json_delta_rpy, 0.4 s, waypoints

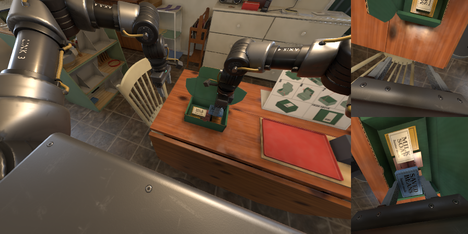R 552 -41 844, 1 1 -100, 100 0 1, 51. L 546 236 911, 13 -9 -99, -99 -1 -13, 87. Base. Head 20 55. Camera 118 25 1317, 54 20 -81, 34 -94 0

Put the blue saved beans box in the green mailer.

{"right": {"position": {"x": 0.2, "y": -1.1, "z": -49.5}, "rotation": {"roll": -0.2, "pitch": 0.5, "yaw": 0.0}, "grip": 0.42}, "left": {"position": {"x": 0.2, "y": -0.4, "z": -0.1}}}
